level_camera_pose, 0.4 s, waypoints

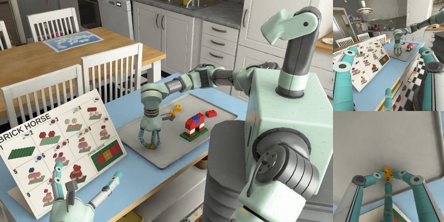R -52 825 1042, 0 100 0, -21 0 -98, 23, tips 0 -18 147, 17 10 147, -18 10 147. L -185 560 541, 7 14 99, 92 -38 -2, 142, tips 0 82 147, 71 -41 147, -71 -41 147. Base. Camera 1676, 1 54 84, 100 -1 0
R487706511500600500479500402023t500500500i500500500m500500500 L454640385507514599592462498142t500500500i500500500m500500500 B500500500

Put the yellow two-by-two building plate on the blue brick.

R487708511500600500479500402000t500510497i488493496m512493496
